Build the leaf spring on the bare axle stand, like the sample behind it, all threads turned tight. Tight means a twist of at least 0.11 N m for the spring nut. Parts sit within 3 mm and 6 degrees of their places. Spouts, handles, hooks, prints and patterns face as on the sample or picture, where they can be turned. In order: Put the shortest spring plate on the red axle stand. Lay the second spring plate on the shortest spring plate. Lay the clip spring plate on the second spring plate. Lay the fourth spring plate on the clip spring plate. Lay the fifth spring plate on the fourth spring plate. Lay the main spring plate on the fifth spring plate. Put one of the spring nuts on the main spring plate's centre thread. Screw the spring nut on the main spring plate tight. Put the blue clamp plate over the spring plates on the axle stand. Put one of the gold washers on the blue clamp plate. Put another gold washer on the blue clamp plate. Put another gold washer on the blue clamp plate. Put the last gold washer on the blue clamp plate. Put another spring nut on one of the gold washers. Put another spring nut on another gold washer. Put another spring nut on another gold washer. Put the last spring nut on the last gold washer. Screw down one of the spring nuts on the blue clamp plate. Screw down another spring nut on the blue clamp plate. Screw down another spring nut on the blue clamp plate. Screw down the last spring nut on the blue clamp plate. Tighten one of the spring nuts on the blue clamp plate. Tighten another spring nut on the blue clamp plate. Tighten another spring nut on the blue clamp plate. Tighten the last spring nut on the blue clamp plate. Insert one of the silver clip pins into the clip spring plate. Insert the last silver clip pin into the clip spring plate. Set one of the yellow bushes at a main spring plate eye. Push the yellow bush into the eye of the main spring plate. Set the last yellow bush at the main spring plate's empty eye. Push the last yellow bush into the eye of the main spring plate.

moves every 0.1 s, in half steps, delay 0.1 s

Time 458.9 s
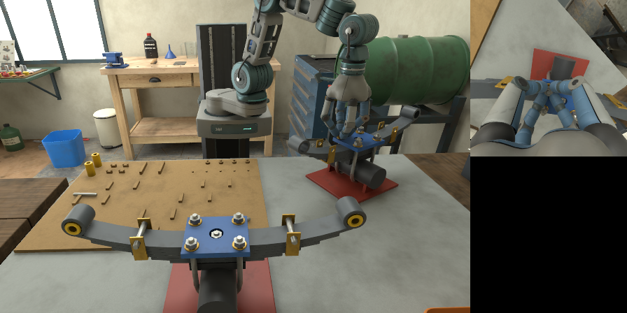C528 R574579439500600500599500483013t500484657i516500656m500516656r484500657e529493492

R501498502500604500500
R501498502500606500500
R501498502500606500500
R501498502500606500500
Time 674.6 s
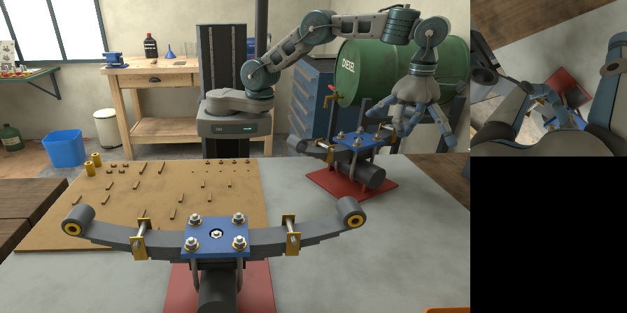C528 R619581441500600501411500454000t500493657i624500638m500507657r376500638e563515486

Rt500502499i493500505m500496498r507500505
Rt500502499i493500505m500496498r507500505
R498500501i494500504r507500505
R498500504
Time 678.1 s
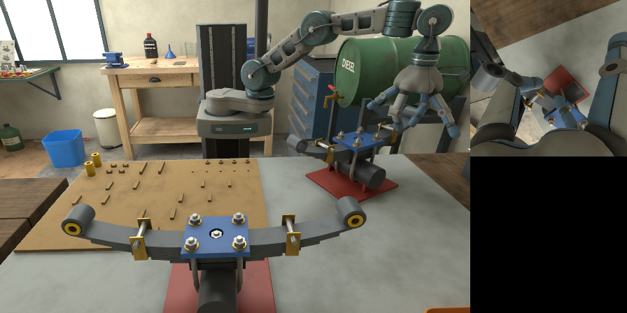C528 R619575441500600500411500454035t500473657i624500638m500527657r376500638e563515486

R478488540
R469486556t500505500m500495500
R469492558t500505500m500495500
R469496558t500505500m500495500
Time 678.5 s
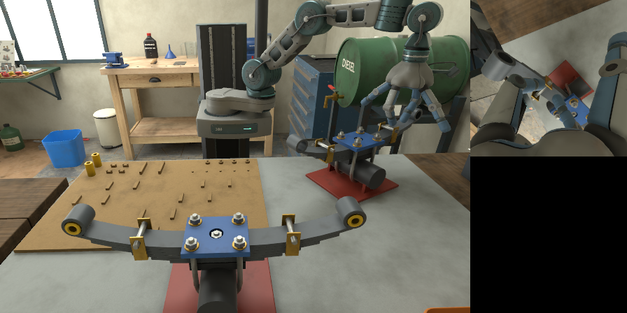C528 R615573448500600500411500454025t500478658i624500638m500523657r376500638e559507494

R469498558t500505500m500495500
R474508548t500505500m500495500
R483520532t500505500m500495500
R492528517t500505500m500495500
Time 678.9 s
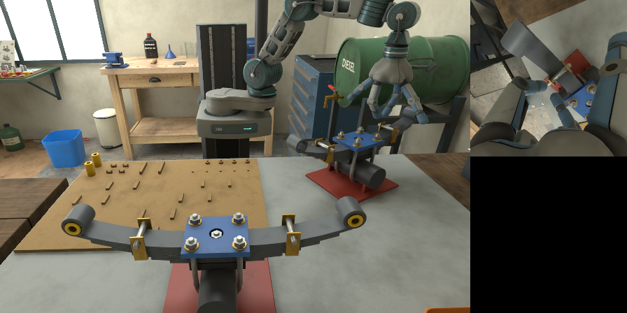C528 R609573460500600500411500454014t500484658i624500638m500517657r376500638e552499505

R496532505t500505500m500495500
R499526498t500505500m500495500
R501520497t500505500m500495500
R504510495t500505500m500495500
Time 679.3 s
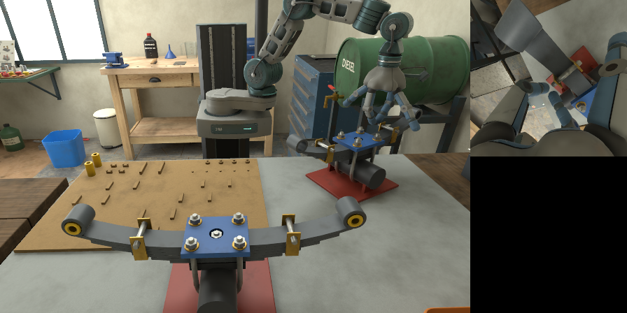C528 R607579462500600501411500454003t500490658i624500638m500512658r376500638e552499506

R503502493t500502499m500498499
R501500494t500510495i498500502m500485492r502500502
R501500497t500506497i493500506m500492496r507500506
Rt500504498m500494497
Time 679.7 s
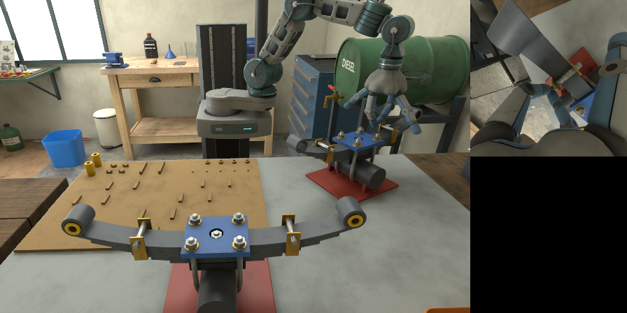C528 R608581461500600501411500454000t500493657i624500638m500509657r376500638e553499505

Ri493500505r507500505
Rt500503498i493500505m500495497r506500505
Ri494500505r505500504
R498498501t500503498i496500503r503500502
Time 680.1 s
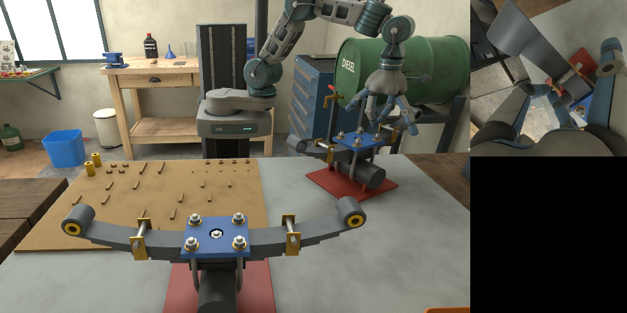C528 R608581461500600501411500454000t500494657i615500645m500509658r384500645e553499505

R495494508t500497500i501500499m500501499r499500499
R493486512t500486500i508500494m500512500r493500494
R495472510t500480500i512500491m500519500r491500493
R498464504t500482500i510500492
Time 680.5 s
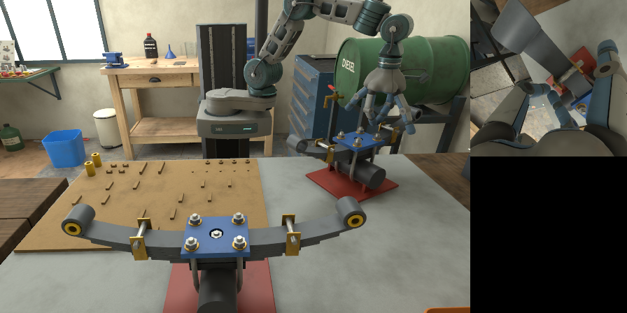C528 R607579462500600500411500454002t500490657i614500646m500511657r385500645e552498506

R500474500r495500496
Rr496500497
hold
hold
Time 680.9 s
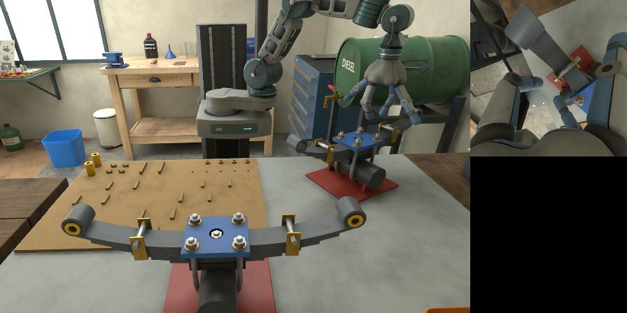C528 R607574463500600500411500454036t500472657i624500639m500527657r376500638e551498507

R500492500t500501500
R496482500500498500500
R480468499498494501500
R457458497498490501500
